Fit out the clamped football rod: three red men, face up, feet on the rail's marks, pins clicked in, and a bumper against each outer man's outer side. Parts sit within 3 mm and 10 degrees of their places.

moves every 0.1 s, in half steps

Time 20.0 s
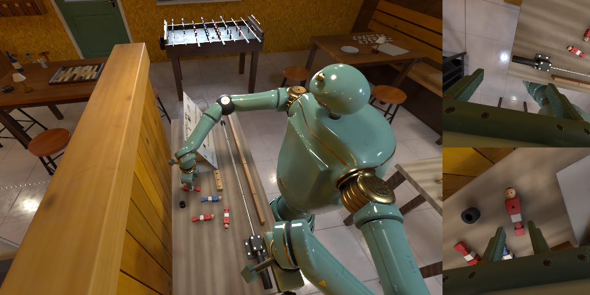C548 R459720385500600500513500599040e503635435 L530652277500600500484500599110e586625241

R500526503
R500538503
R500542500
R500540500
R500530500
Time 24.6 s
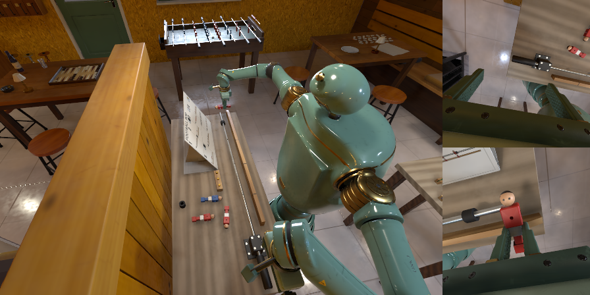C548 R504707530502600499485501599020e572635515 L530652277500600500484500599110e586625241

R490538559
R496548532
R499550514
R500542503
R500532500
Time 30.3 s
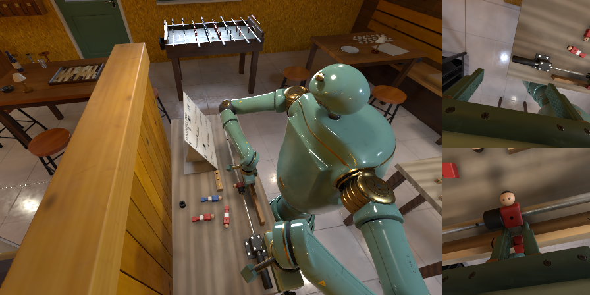C548 R528721383502600501485499599020e507652450 L530652277500600500484500599110e586625241

hold
hold
R502498493
R502498485
R505498472
R507498462
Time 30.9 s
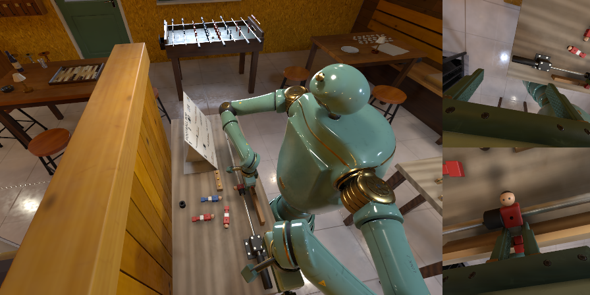C548 R528721379502600501484499599020e506652447 L530652277500600500484500599110e586625241

R508500458500500500500
R507500459
R506500471
R504500480
R502500490
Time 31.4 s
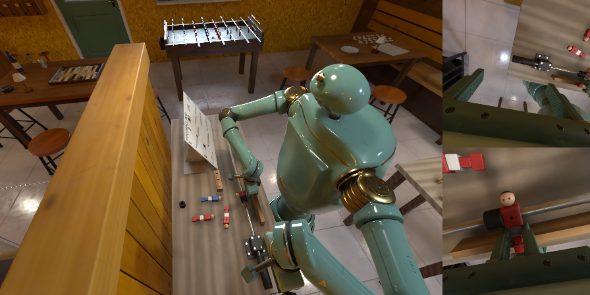C548 R530721370502600501485499599020e506653437 L530652277500600500484500599110e586625241

hold
hold
hold
R500500500500500500516
hold
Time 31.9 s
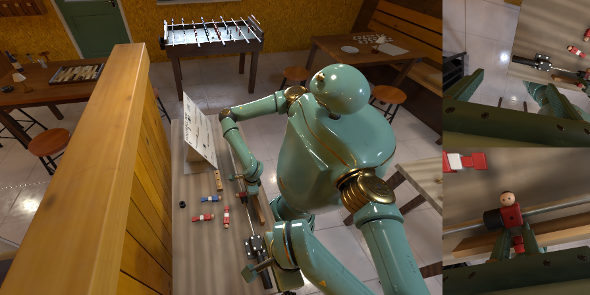C548 R530721370502600501485500599034e506654437 L530652277500600500484500599110e586625241

hold
hold
R501496502
R501482502
R500464500500498500504
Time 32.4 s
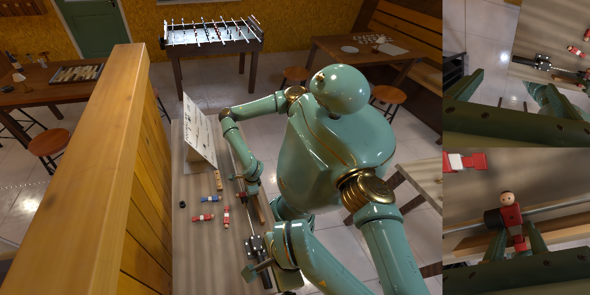C548 R530719370502600501484500599036e506653437 L530652277500600500484500599110e586625241

R496446498500494500500
R492440497500486500500
R481458490500468503500
R468482485501450504500
R456496480500432506500
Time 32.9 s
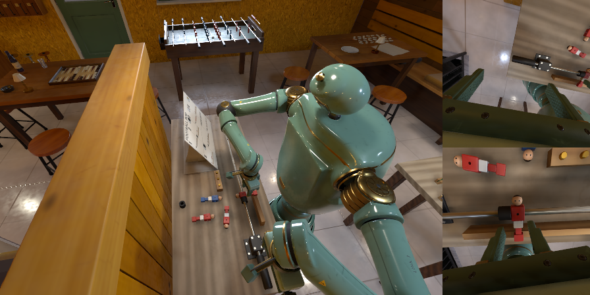C548 R525708367500600501461499592040e503642435 L530652277500600500484500599110e586625241

R446500478500418506500
R442498476501410507500
R441498475502408509500
R442498474505408509500
R444498475505410509500
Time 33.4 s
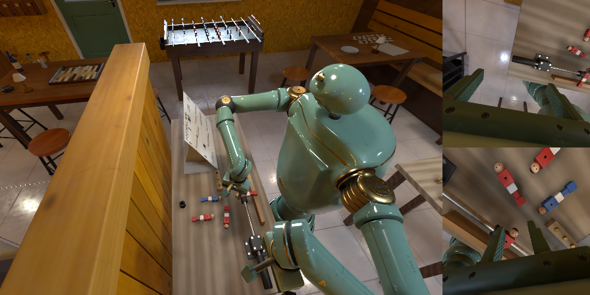C548 R509708361492600500405493531040e503632429 L530652277500600500484500599110e586625241

R442498476505410509500
R441498475508408509500
R442498474511408509500
R444498475512410511500
R442498476512410511500
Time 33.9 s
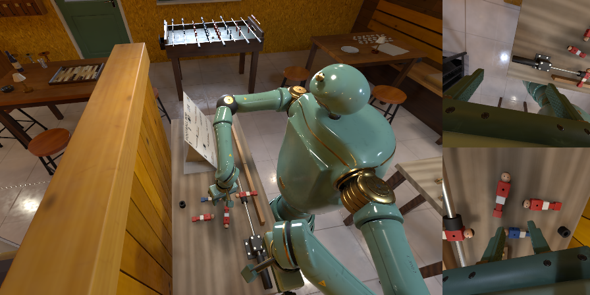C548 R493708354484599500417487446040e504626421 L530652277500600500484500599110e586625241

R442498476514410509500
R442498476516410510500
R442498474516410510500
R448502477516418510500
R454510481514430509500
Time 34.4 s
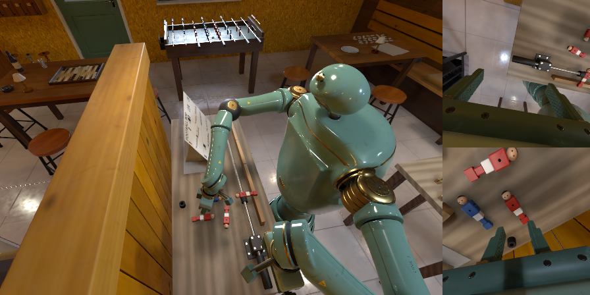C548 R477708347477597498486495401040e507626412 L530652277500600500484500599110e586625241

R467528486509450508500
R481546493507468505500
R492546497505484503500
R499534498501494502500
R501518502
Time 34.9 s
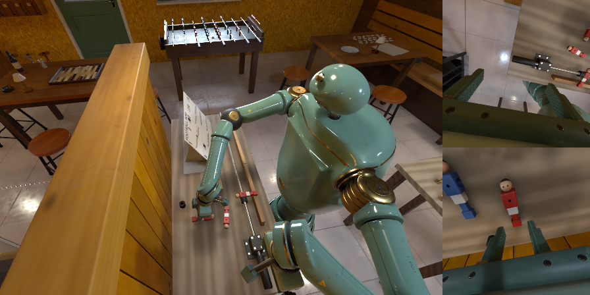C548 R471718345474597498514502401040e509633407 L530652277500600500484500599110e586625241

hold
hold
hold
R501506502
R503514503
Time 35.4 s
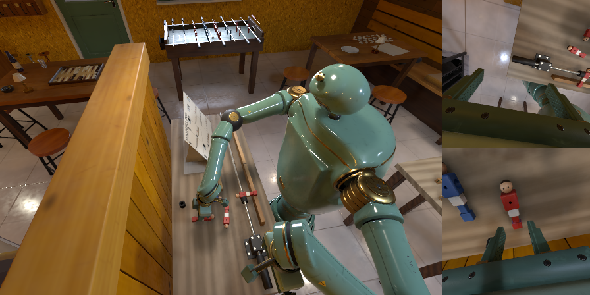C548 R471720345474597497514501401040e509634407 L530652277500600500484500599110e586625241

R504526505
R503534503
R503538500
R503538500
R501530502
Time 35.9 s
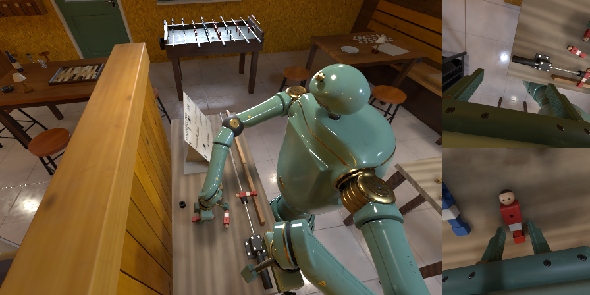C548 R472730345474597498514501401040e510641406 L530652277500600500484500599110e586625241

R498516501498500501500
R500506500
hold
hold
R501500502500500500460
hold
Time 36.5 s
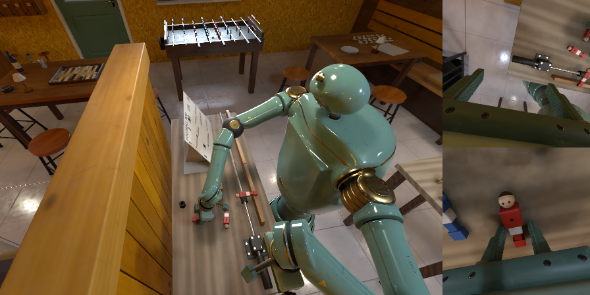C548 R472731345474597497514501401039e510643406 L530652277500600500484500599110e586625241

hold
R500498500
hold
hold
hold
R501482502
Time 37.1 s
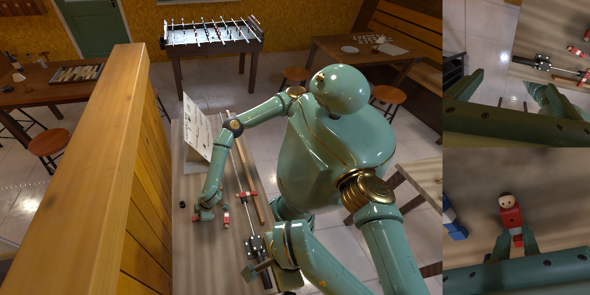C548 R472731345474597497514501401020e510643406 L530652277500600500484500599110e586625241

R501460502
R503430500
R506408500499502498500
R519406510497510497500
R537420524498518494500
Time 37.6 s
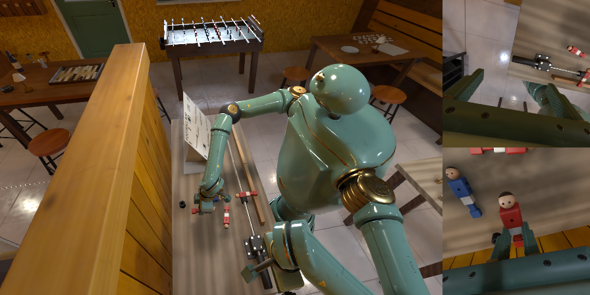C548 R475710347474597496509499400020e507628411 L530652277500600500484500599110e586625241

R550450551495532491500
R559476579492544491500e483468584
R558492603491552489500
R555498620491558487500
R547502629492560485500
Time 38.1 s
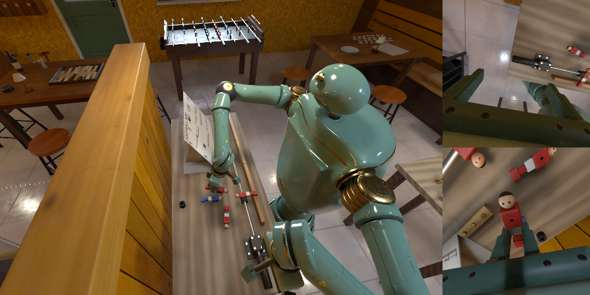C548 R489705372482598498464491407020e504619435 L530652277500600500484500599110e586625241

R541502632492560485500
R535500631494560487500
R531502632497562487500
R528502635497562487500
R525502635498562489500
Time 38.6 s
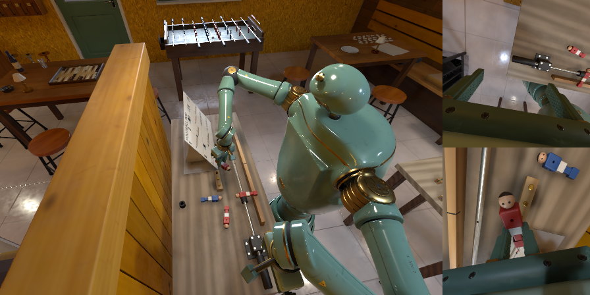C548 R498705409492600499418493443020e511619470 L530652277500600500484500599110e586625241

R524502636499562487500
R522500635501560489500
R518500633502560487500e594526604
R517500634504562489500
R515502636505562488500
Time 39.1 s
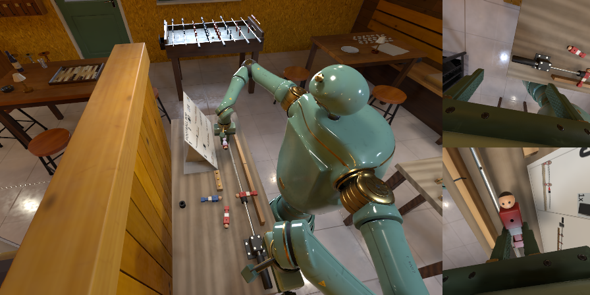C548 R503705445503600500400503498020e536625501 L530652277500600500484500599110e586626241

R512500635506562489500
R510500635506562489500
R508502637509560489500
R507502638509560489500
R504500638512562489500
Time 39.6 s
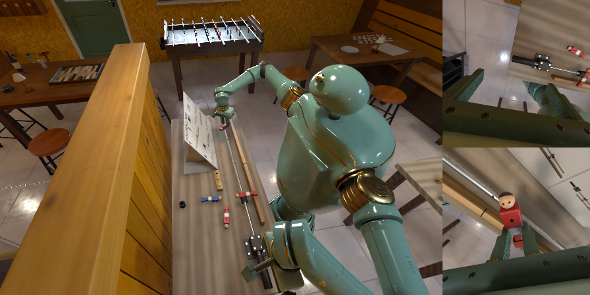C548 R505705483513599501416510554020e560633512 L530652277500600500484500599110e586626241

R502500636512560489500
R501500635513560491500
R500500636515560490500
R498500635516560491500
R496502623516554491500
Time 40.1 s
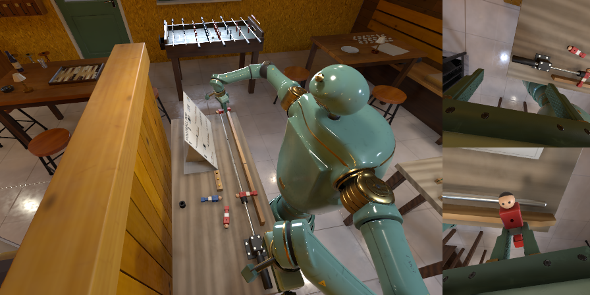C548 R505705519523597502460507591020e563634513 L530652277500600500484500599110e586626241

R496506610515548492500
R494520585514536495500
R498538558511524498500
R498548531507512499500
R499550511503504500500
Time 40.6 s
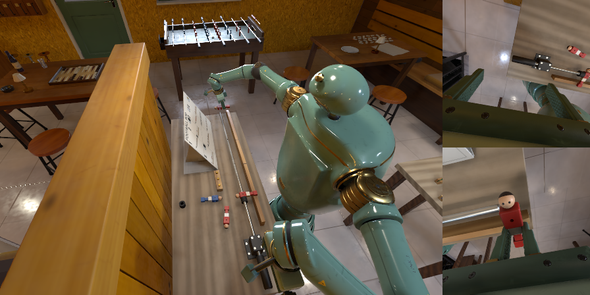C548 R504714536528596504483500599020e552633510 L530652277500600500484500599110e586626241

R501544504
R501532502
R500516500
hold
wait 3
R502500499
